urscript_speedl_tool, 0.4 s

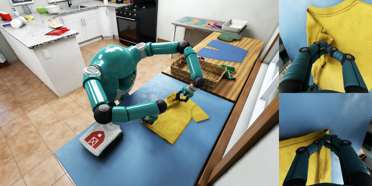R 19 762 581, -34 89 30, -65 -45 61, 0, tips 0 -9 145, 12 3 147, -12 2 145. L 284 747 765, -33 89 31, 66 45 -60, 0, tips 0 8 145, 12 -4 147, -12 -3 147. Base. Camera 1574, -2 66 75, 100 3 0

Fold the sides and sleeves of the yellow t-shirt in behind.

speedl(in_tool([0.000, 0.021, -0.009, 0.18, 0.00, 0.00]), a=5) # right
rq_move(254) # right
set_thumb([0.000, 0.000, 0.000]) # right
set_index([0.000, 0.000, 0.000]) # right
set_middle([0.000, 0.000, 0.000]) # right
speedl(in_tool([-0.001, -0.090, -0.056, -0.19, 0.00, 0.00]), a=5) # left
rq_move(255) # left
set_thumb([0.000, 0.000, 0.000]) # left
set_index([0.000, 0.000, 0.000]) # left
set_middle([0.000, 0.000, 0.000]) # left
set_base([0.000, 0.000, 0.000])
